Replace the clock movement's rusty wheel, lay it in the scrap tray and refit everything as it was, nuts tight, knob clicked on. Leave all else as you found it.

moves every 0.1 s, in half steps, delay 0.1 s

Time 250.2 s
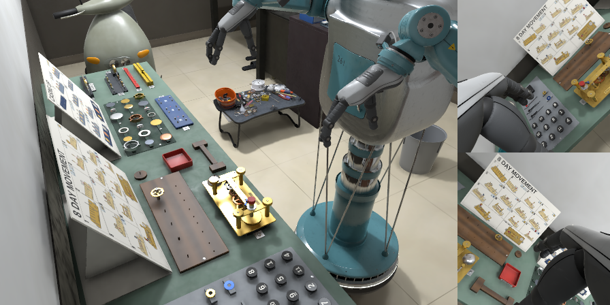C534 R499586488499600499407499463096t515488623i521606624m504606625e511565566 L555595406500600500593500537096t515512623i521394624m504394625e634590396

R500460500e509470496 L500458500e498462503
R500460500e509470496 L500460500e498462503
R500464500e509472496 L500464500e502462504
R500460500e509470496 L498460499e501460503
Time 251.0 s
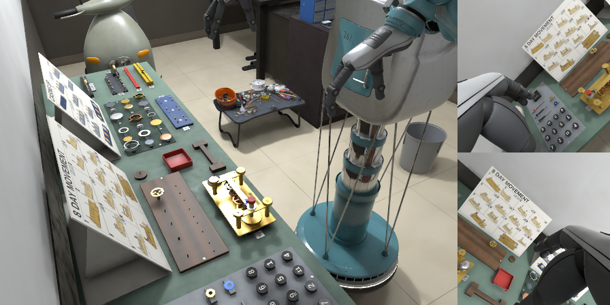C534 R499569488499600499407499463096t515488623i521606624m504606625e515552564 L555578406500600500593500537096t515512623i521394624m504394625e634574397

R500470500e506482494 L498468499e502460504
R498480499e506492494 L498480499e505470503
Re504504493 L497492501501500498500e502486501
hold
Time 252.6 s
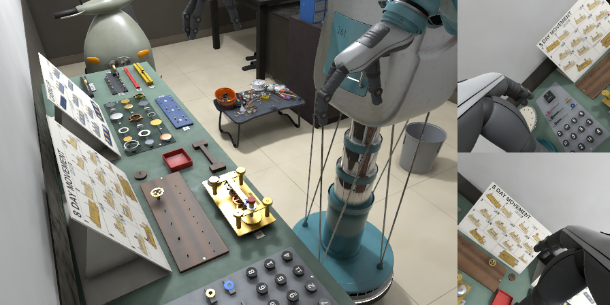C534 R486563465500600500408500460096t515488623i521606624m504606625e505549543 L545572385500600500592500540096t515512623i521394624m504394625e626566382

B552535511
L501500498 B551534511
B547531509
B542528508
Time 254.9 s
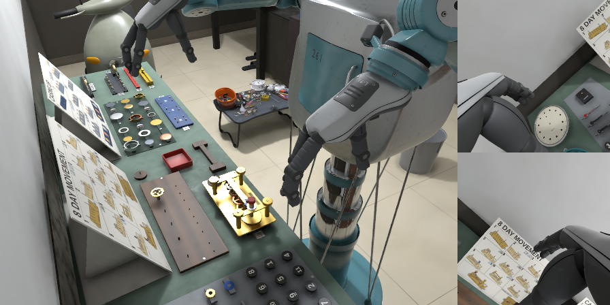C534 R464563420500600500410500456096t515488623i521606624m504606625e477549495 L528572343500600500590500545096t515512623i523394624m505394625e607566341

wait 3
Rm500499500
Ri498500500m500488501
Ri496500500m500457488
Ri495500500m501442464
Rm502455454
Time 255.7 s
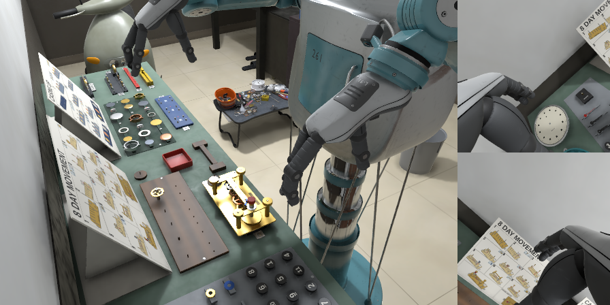C534 R464563420500600500410500456094t515488623i519606624m504590625e477549495 L528572343500600500590500545096t515512623i524395624m506394625e607566341

Ri498500500m502479465
hold
Rm500498493
Rm500500495
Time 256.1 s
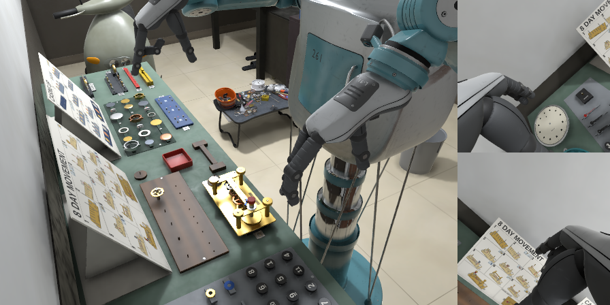C534 R464563420500600500410500456071t515488623i516605624m506544579e477549495 L528572343500600500590500545096t515512623i524395624m506394625e607566341

R502510511500496500500t500505501i499495501e493500517 L498510510500502500500t500496501i500508501m500505500
R505530535500490500500t500510501i499489501e482506551 L492530533500508500500t500490501i500514501m500511500
R507546556500486500500t500512501i500488501e475510582 L486548556500514500500t500489501i500514500m500512500
R508558569500482500500t500511499i500487495e478522592 L484558569500516500500t500487500i500511500m500512500
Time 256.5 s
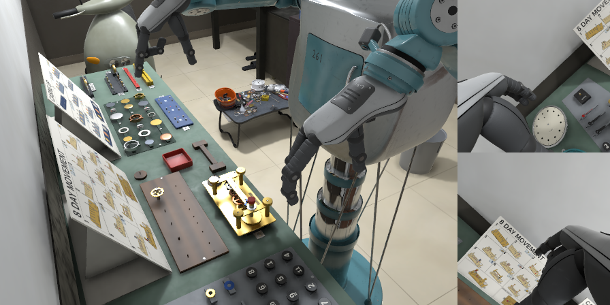C534 R465565423500600500412500453064t515493624i515600625m506544575e475549500 L527575346500600500591500542092t515508624i524403626m506399625e608567341

R509562572501480498500t500511494i500487488 L483562571500516500500t500488500i500512500m500512500
R510562570501480498500t500512487i501487483 L483562571500516500500t500488500i500513500m500512500
R511562571501480498500t500512484i501490487 L483562571500516500500t500487500i500512500m500512500
R511562571500480500500t500510488i501490494 L483562571500516500500t500489500i500510500m500512500
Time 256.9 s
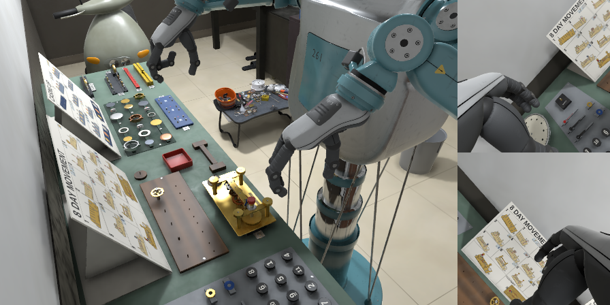C534 R467578438500600500419500441039t516508619i515581614m506544574e472556519 L523588360500600500595500531061t515493624i524419625m506414625e606573343

R510562573500480500500t501511493i501490498 L484562572500518500500t500490500i500505500m500511500
R509560572501482498500t501510497i501489500 L484562572502518501500t500496500i500504500m500505500
R510560570501482498500t502510499i501495500 L483562571502516501500t500497500m500504500
R510562570501480498500t500505500i500499500 L484562569500516500500t500497500i500501500
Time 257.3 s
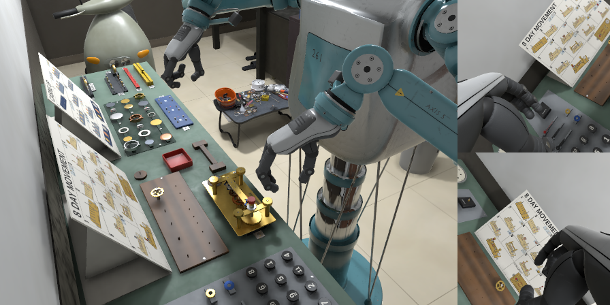C534 R469591453499600500429499430019t516522607i517568608m506544574e475565540 L520601376500600500598500519039t515481624i524428625m506427625e601582346

R510562570500480500500t500505498i501492496m500500498 L483560571500516500500t500492499i499504499m500505499
R511560571500480500500t499496500i500498500m500499500 L483562571500516500500t500499500i500499500m501500500
R511560571501480498500t501501500m500500501 L483562571500516500500t499500500i500499500
R509562572501480498500t501503499i501497499m500500501 L484562569500518500500t500502500
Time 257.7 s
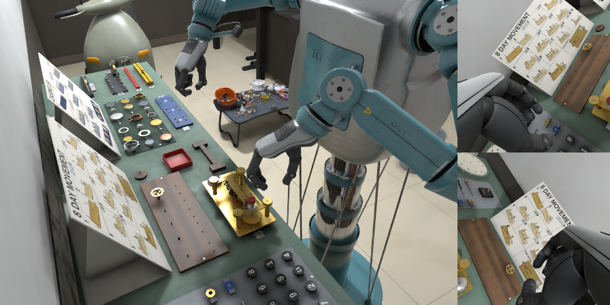C534 R472604468499600500440500420010t517528606i518562606m506544573e483569560 L516614391500600500600500508030t515476624i523431625m506430625e595592351

R509562572500480500500t502515495i503487494m500500497 L484562569500518500500m500499500
R511562571498480499500t500501500i500501500m500501500 L483562571500516500500
R511560568498482499500t500498502m500500501 L484560569502516501500
R509556565500484500500 L484556565502514501500
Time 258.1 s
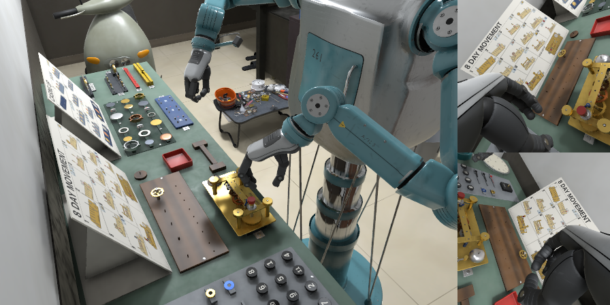C534 R474617483500600500452500412000t518535604i520556604m506543573e496565577 L513627406500600500600499495034t515478624i524429625m507428625e590601359

R506542551500486500500 L490542549500512500500
R503520527 L495520525
R501506506 L498506506
hold
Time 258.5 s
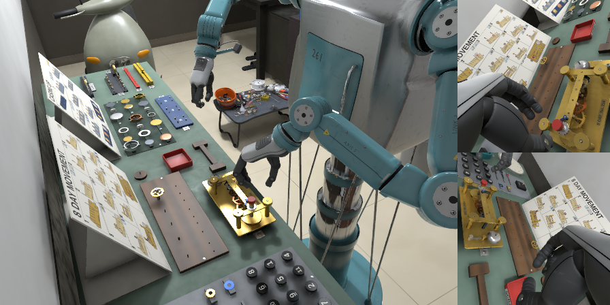C534 R476626494500600499461499408009t518530607i518564607m506543575e503560584 L510636416500600500599500487034t515478624i524429625m507428625e587607365

hold
L494522501t500499500i500502500m500502500
L488546504t500496500
L485558507t501480495i499509498m499509497
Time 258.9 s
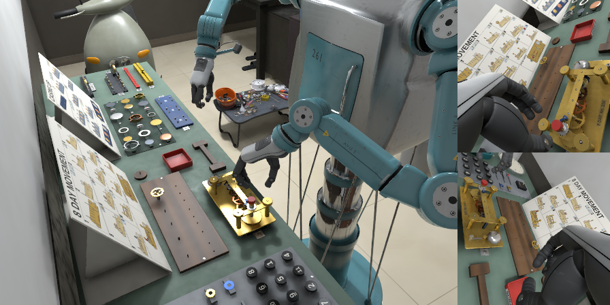C534 R476626494500600500461499408009t518530607i518564607m506543575e503560584 L510638416500600500599500487034t515478624i524429625m507429625e587607366

L485556507t500498500i500502500m500502500
L492546504t501486497i499508499m500508498
L497534501t499508502i501498501m500498501
L500518500m500498501
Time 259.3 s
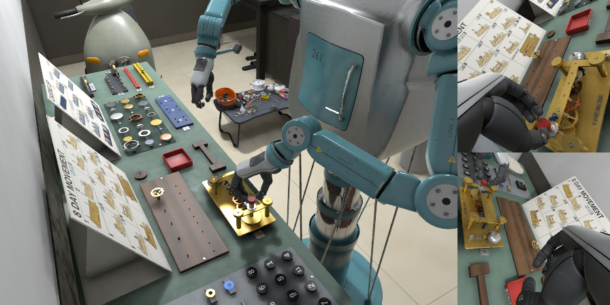C534 R476626494500600500461500408009t518530607i518564607m506543575e503560584 L507649417501600500599499487019t516468623i523434625m506434624e588611369

Lt499509502i501496501
Lt500504501
hold
hold
L500498500500498500500t500494500i500506500m500505500
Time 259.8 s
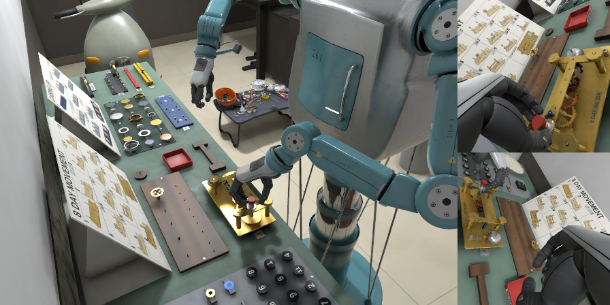C534 R476626493500600500461499408009t518530607i518564607m506543575e503560584 L507652417500600500599500487027t515475624i524432626m506433625e589611370

hold
L499500502t500494500i500506500m500505500
Lt500495500i500502500m500505500
L500500500500502500500t500496500m500505500
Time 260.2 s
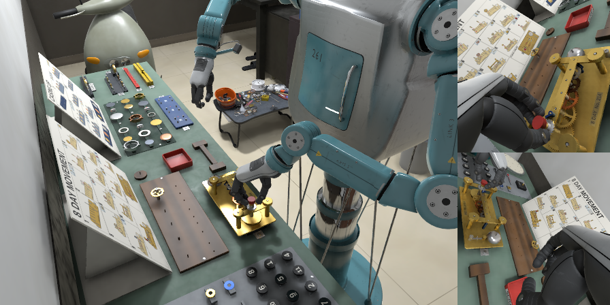C534 R476626493500600500461499408009t518530607i518564607m506543575e503560584 L507652417500600500599500488017t515469624i524437626m506437625e589611370

Lt500498500m500499500
Lt501488496i498509497m500505497
Lt503475490i497515495m499512494
Lt504466483i497519492m499517491
Lt503474489i498515495m499513494
Lt502478491i498513495m500511495
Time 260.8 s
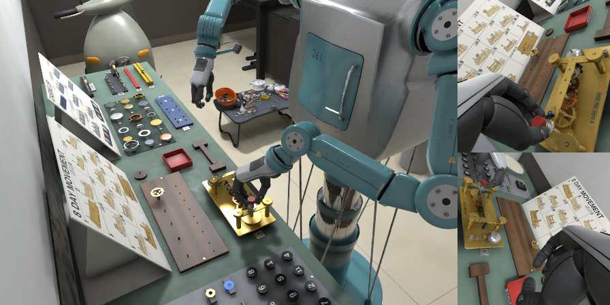C534 R476626493500600500461499408009t518530607i518564607m506543575e503560584 L507652417500600500599500487010t516465624i524439625m506439625e589611370

hold
L500494500
L500490500
L500486500t502476489i497513495m499512494
L499482502t502473487i496515494m499514493
L499478502t503470485i496517493m499516492
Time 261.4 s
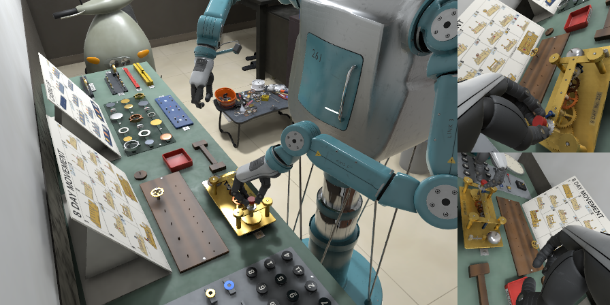C534 R475626493500600500461500408009t518530607i518564607m506543575e503561584 L507651417501600500599499487011t516465624i525439625m507439625e589611370

L502488501t502476490i497513495m499512494
L500490500t502478491i498512496m499511495
L500488500
L501484498
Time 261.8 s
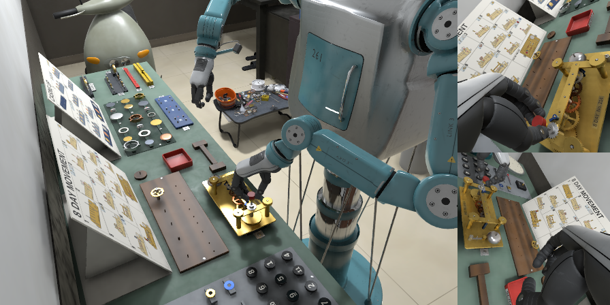C534 R476626493500600500461500408009t518530607i518564607m506543575e503560584 L507648417500600500599500487011t515465624i524440625m507439625e588610369

L500480500
L500486500
L500494500
hold
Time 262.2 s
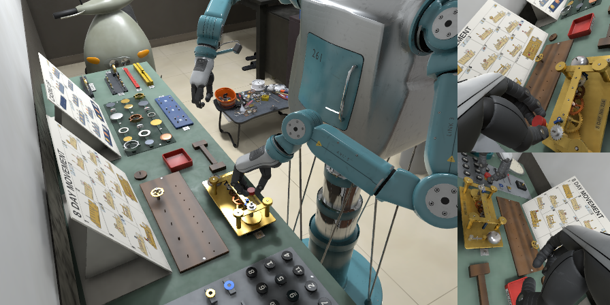C534 R476626493500600500461500408009t518530607i518564607m506543575e503560584 L507644417500600500599500487011t515465624i525440625m507439625e587610369

hold
hold
L477500498t502482494i497510497m499510496
L449502496t501485495i497509497m499508497e458496508
L423500495t501487495i498508497e439492514
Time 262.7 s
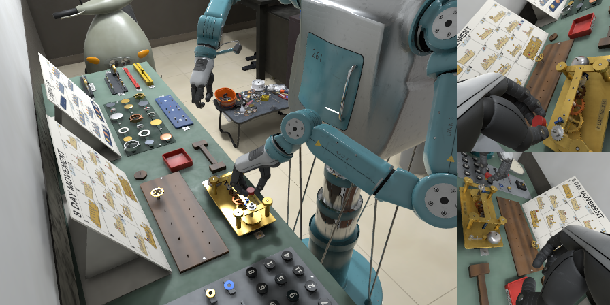C534 R476626493500600500461499408009t518530607i518564607m506543575e503560584 L506644417500600500599500487011t515465624i525439625m507439625e585610369

L409502495t501487496i498507498m499506498e432490521
L401508495
L409520495m500507497
L437552495t501485495i499509497
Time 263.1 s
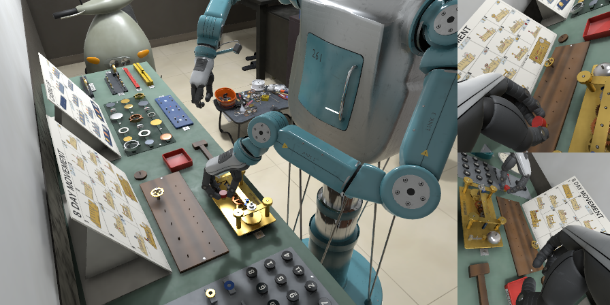C534 R476626493500600500461500408009t518530607i518564607m506543575e503561584 L487645416501600500599499487012t515466624i524439626m506439625e571608373

L468580497
L491588499
L500578500i498508497
L502556501t501486495
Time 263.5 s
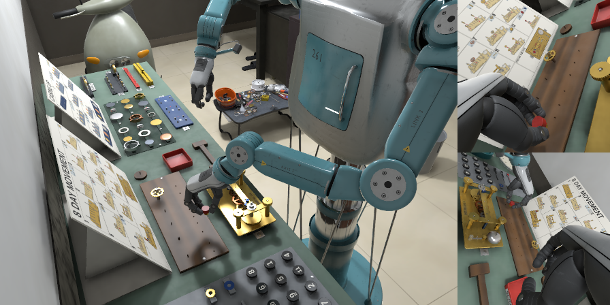C534 R476626493500600500461500408009t518530607i518564607m506543575e503561584 L478659415501600500599499487012t515466624i525440625m506439625e567609379

L503536499t501488496i498506498m500506497
L500522500t501491497i499505498m500504498
L500516500
L500510500
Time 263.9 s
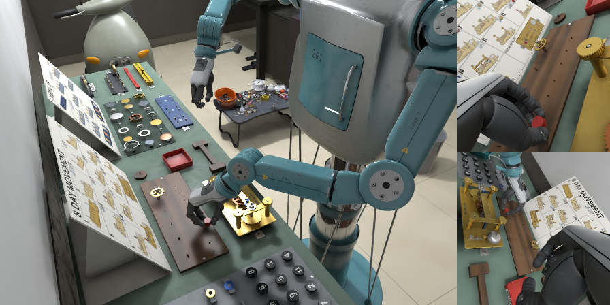C534 R476626493500600500461499408009t518530607i518564607m506543575e503561584 L478668415501600500599499487012t515467624i524440625m506439625e568612382

Li499505499
hold
Lt501489497
Lt501487496i498507498m500506498
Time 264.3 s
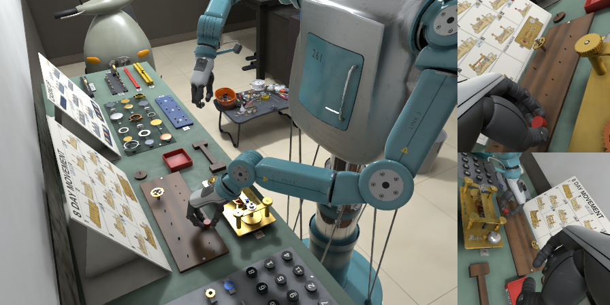C534 R476626493500600500461499408009t518530607i518564607m506543575e503561584 L478669415500600500599500487012t515467624i524440625m506439625e568612382

Lt500494498i499503499m500503499
Lt500501500i501500500m499500500
Li500499500m500499500
Lt500501500i500498500m500498500
Lt500502500i500497500m501497500
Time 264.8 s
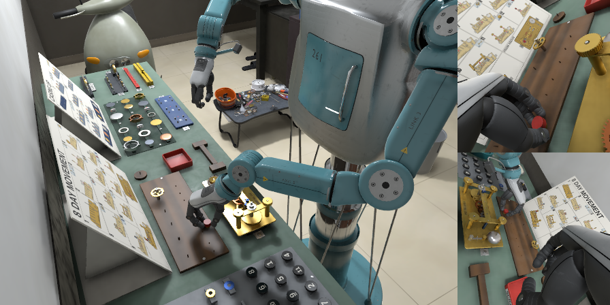C534 R476626494500600500461499408009t518530607i518564607m506543575e503561584 L478669415500600500599500487015t515468624i525439626m506438625e568612382

Lt500503500i500497500m500497500
Lt500505500i500494500m500495500
Li499496500
hold
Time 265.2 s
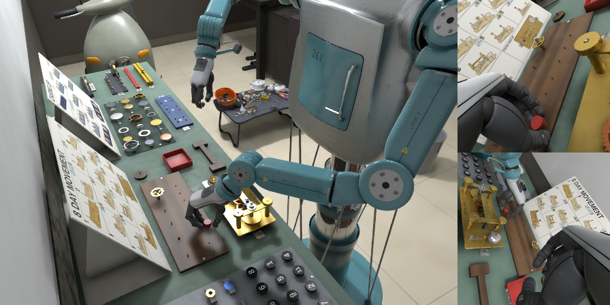C534 R476626493500600500461499408009t518530607i518564607m506543575e503561584 L478669415500600500599500487023t515472624i524434626m506434625e568612382

hold
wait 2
Rt500502499i500499500 L500488500
Rt501509496i501493497m500500498 L500476500
Rt500503499i500498500m500500499 L500464500
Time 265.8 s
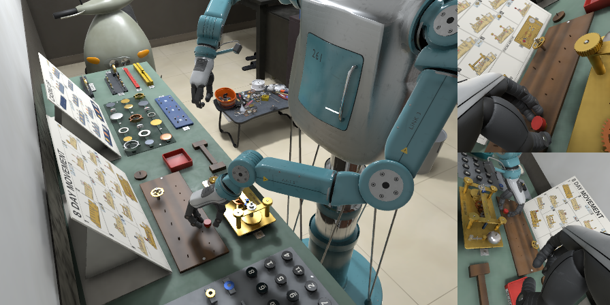C534 R476626493500600500461499408009t518530607i518564607m506543575e503561584 L478668415500600500599500487026t515473624i524432626m506432625e568612382

R501502496t501509497i501492497m500500498 L500454500
R512508469499498497500t499497502i499502502m500500501 L500436500
R523516438498498496500t500501499i500496499m500500499 L504420498e491478472
R532522412498496496500t499495502i499504502m500500502 L524418490500506500500
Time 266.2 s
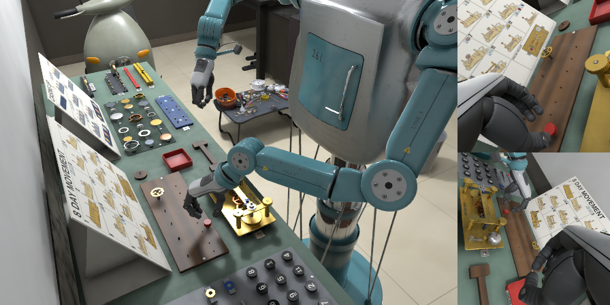C534 R477627491501600499461500408000t518537604i519558606m506543573e501562582 L479658415500600500599500487026t515473624i524432626m506432625e568610380

R535524400496496495500m500500501 L548430480500514500500
R538524397496496495500 L573456473501520498500
R540526396496496495500 L589478467501524498500
R539526395496496495500e470564406 L597488462501526498500
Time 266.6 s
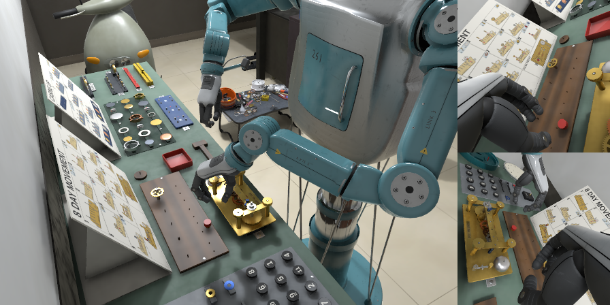C534 R484632471504600497464499407005t518533606i518562607m506543574e492578568 L488644412500600500598500479026t515473624i524432626m506432625e573605369

R538526397495496497500e479556405 L597488462500526500500
R538526397495496497500 L597488465501526498500
R539526398495496494500 L597490465501526498500
R538526397495496494500 L597490462501526498500
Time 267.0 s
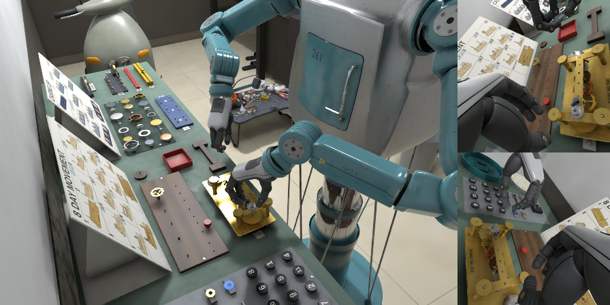C534 R492637449508600495466498406005t517532606i518562607m506543574e487591547 L508641404500600500592500461026t515473624i524432626m506432625e591599357

R536526399496496495500 L594490463501526498500
R537530401495496497500 L581490468500522500500
R534536409495496497500 L564492474500518500500
R523546438 L537496485
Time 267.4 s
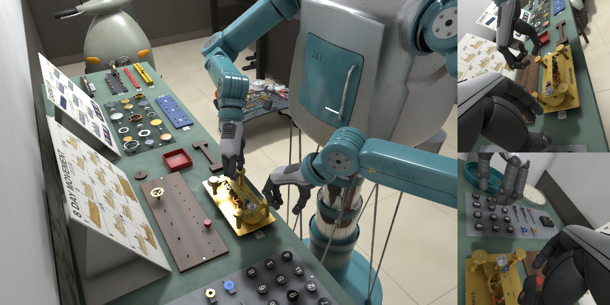C534 R500643427513599492469496405005t517532606i518562607m506543574e488599526 L527638397500600500584500445026t515473624i524432626m506432625e609585348

R512550469497498498500e515516474 L513498495501504498500
R501534491
R498512499
hold
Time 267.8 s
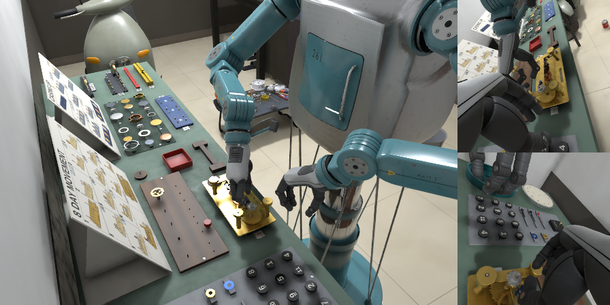C534 R503652418515598491471495405005t517532606i518562607m506543574e492603518 L532638395500600500581500441026t515473624i524432626m506432625e614581347

hold
hold
R508512498
R518524495
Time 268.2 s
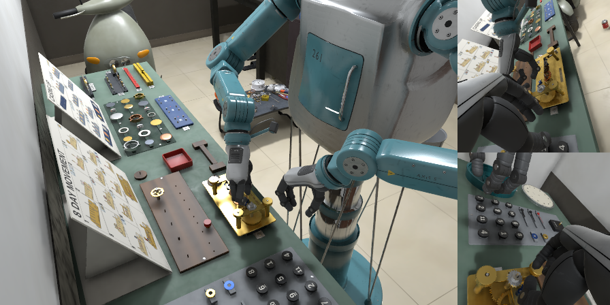C534 R503652418514598490471495405005t517532606i518562607m506543574e492603518 L532638395500600500581500441026t515473624i524432626m506432625e614581347

R518530495
R509526497
R506522499
R500516500
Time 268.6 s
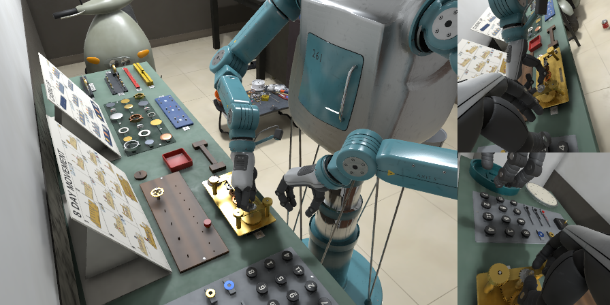C534 R506658417515598490471495405005t517532606i518562607m506543574e495606517 L532638395500600500581500441026t515473624i524432626m506432625e613581347

R500508500
Rt500499501
hold
hold
R500502500t500504501i500495500
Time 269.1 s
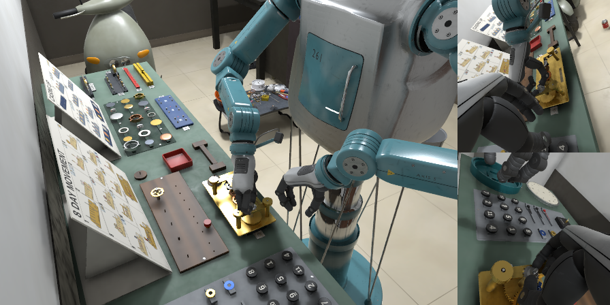C534 R506659417515598490471495405005t517533605i518562607m506543574e495607517 L532638395500600500581500441026t515473624i524432626m506432625e613581347

R500500500502498501500
R500500500502500501500
R500500500500502500500t500500499i500499499
Rt501502498i501497497m500500498
Rt501505497i501495496m500500497
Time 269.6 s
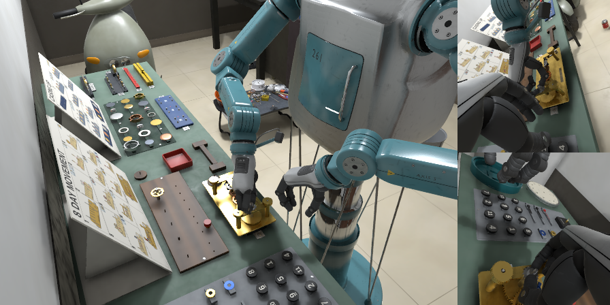C534 R506659417514599491470495405002t517534606i518560608m506543574e495607517 L532638395500600500581500441026t515473624i524432626m506432625e613581347

Rm500500497
Rt500506498i501494498m500500497
Rt500503499i500496499m500500497
R500500500t500501500i500498500m500500497
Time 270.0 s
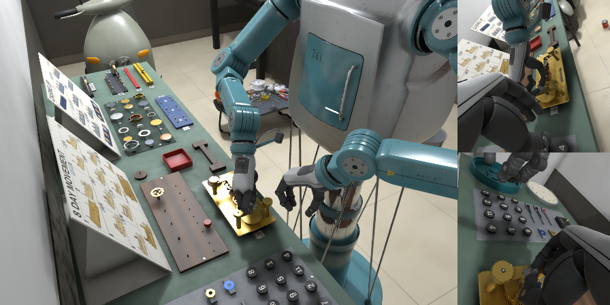C534 R506659417514599490470495405001t518535605i518559607m506543571e495607517 L532638395500600500581500441026t515473624i524432626m506432625e613581347

Rm500500497
Rm500500497
Rt500503499i501497499m500501498
hold
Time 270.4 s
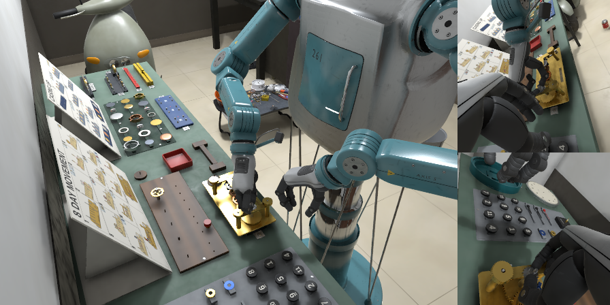C534 R506659417514599490470495405002t518534606i518559608m506543567e495607517 L532638395500600500581500441026t515473624i524432626m506432625e613581347

R500494500
R500488500
R500484500m500500499
R499484502t500503499i500497498
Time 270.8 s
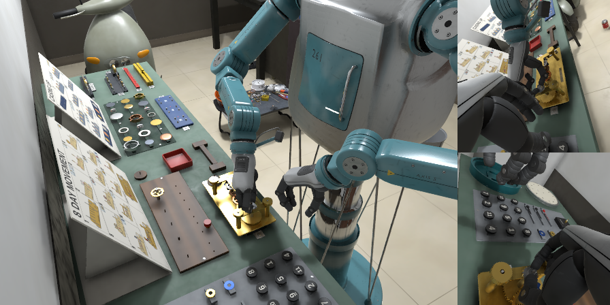C534 R506658417514599490470495405001t518535606i519559608m506544566e495607517 L532638395500600500581500441026t515473624i524432626m506432625e613581347

R500484500
R500482500
R500476500m500500501
R500474500
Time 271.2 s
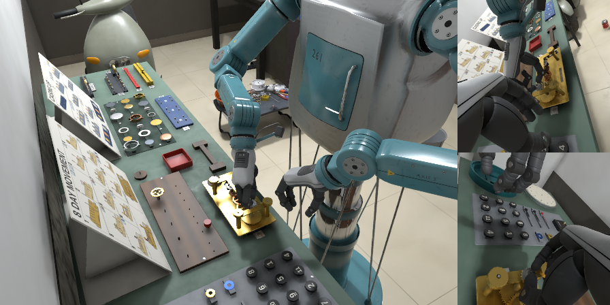C534 R506654417514599490470495405001t518535606i518559608m506544565e494606517 L532638395500600500581500441026t515473624i524432626m506432625e613581347

R500482500
hold
R500498500
hold
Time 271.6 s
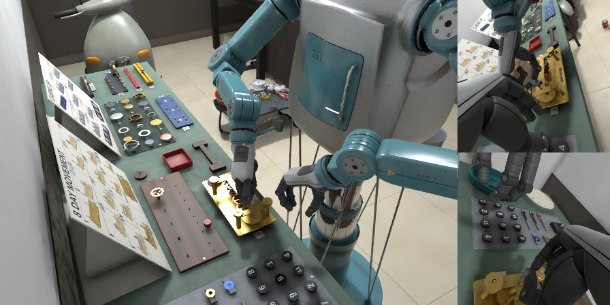C534 R506651417514599490470495405001t518535606i518559608m506544566e493604517 L532638395500600500581500441026t515473624i524432626m506432625e613581347

hold
R470500498
R439502497
R410502496
R397502497
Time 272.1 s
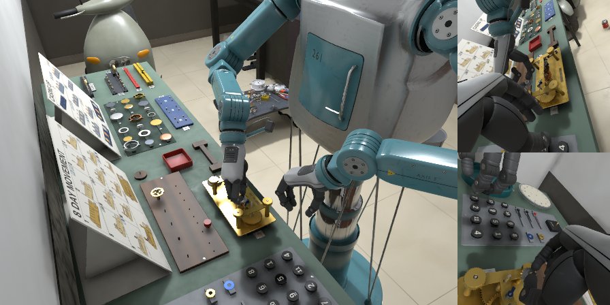C534 R498651417514599491470495405001t518535606i518559608m506544566e491603517 L532638395500600500581500441026t515473624i524432626m506432625e613581347

R387502497e470460491
R389506498
R399522498t501504498i501496499m500500499
R417544496t501505497i501496498m500501498
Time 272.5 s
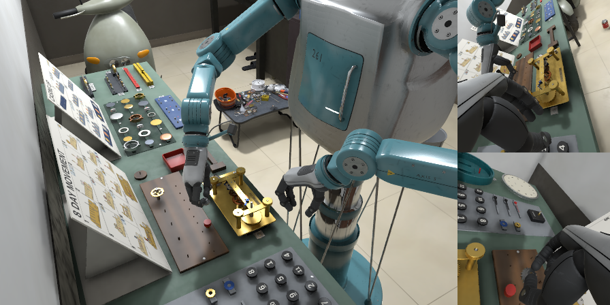C534 R475652416514599491470495405001t518535606i518559608m506544566e486595515 L532638395500600500581500441026t515473624i524432626m506432625e613581347

R451570497t501506497i501495498
R481586499i501494497m500500498
R499576502
R502552501t501507497m500500499
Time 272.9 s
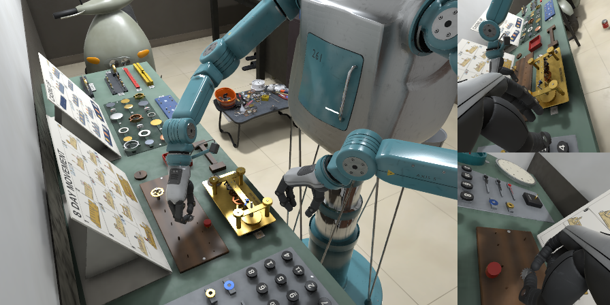C534 R466667416515598490470495405001t518535606i519559608m506545564e488597508 L532638395500600500581500441026t515473624i524432626m506432625e613581347

R500532500t500506497
R500522500t500504498i500497498
R500510500t500503498m500500501
R501508503i500497499m500500502
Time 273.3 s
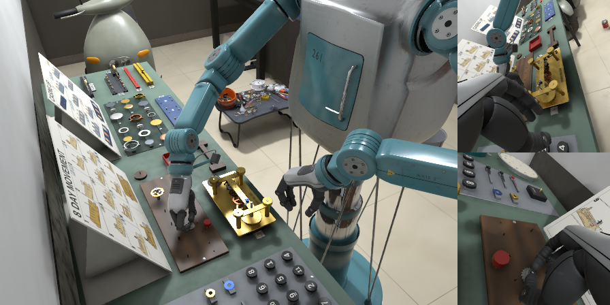C534 R466673416514598490470495405002t518535606i518559608m506545563e492600504 L532638395500600500581500441026t515473624i524432626m506432625e613581347

Rt500504499i501496499
Rt500504498i501495498m500499500
Rt500505498i501494498m500500499
Rt500502499i500497499
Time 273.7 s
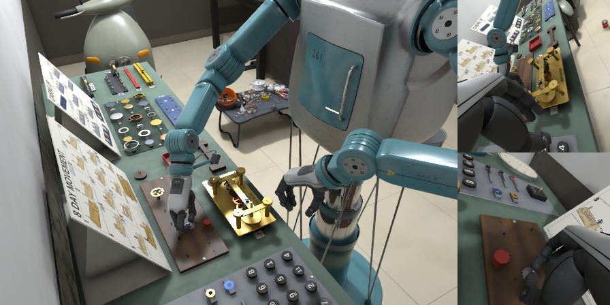C534 R466673416514599490470495405001t518535605i518559608m506544564e492600504 L532638395500600500581500441026t515473624i524432626m506432625e613581347

Rt500500501i499500500m500501500
Rt500499500i500501500m500500501
Rt500498500i500502500
Rt500497500i500503500
